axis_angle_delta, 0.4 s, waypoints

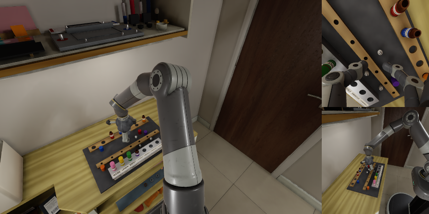R 623 -49 95, 4 -3 -100, 84 -54 5, 32, tips 0 -29 176, 30 125 157, 0 27 178, -30 124 158. Base. Camera 12 109 841, 64 -42 -65, -56 -83 0

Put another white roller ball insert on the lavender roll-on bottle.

position: 2.2 0.0 -3.0; rotation: -0.04 -0.06 -1.00 6.7; gripper: 3.3; thumb: 0.0 0.0 0.0; index: 0.0 -0.1 0.1; middle: 0.0 0.0 0.0; ring: 0.0 0.1 -0.1
base: 0.0 0.0 0.0
